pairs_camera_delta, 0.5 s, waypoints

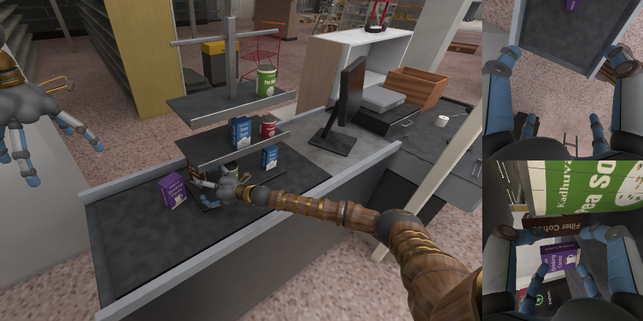R -151 103 993, -80 -10 59, -22 97 -13, 97, tips 0 -58 179, 58 0 179, 0 58 179, -58 0 179. L -495 -22 595, 0 78 62, 97 -14 18, 195, tips 0 110 179, 110 0 179, 0 -110 179, -110 0 179. Camera 798, 0 -78 -63

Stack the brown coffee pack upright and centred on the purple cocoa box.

R: position x=-24 y=-39 z=+38 rotation rx=+7.7 ry=+14.6 rz=+21.1 grip=+26 thumb thumb_x=+0 thumb_y=-14 thumb_z=+0 index index_x=+13 index_y=+0 index_z=+0 middle middle_x=+0 middle_y=+13 middle_z=+0 ring ring_x=-14 ring_y=+0 ring_z=+0 | L: position x=+0 y=+0 z=+0 rotation rx=+0.1 ry=+0.0 rz=+0.0
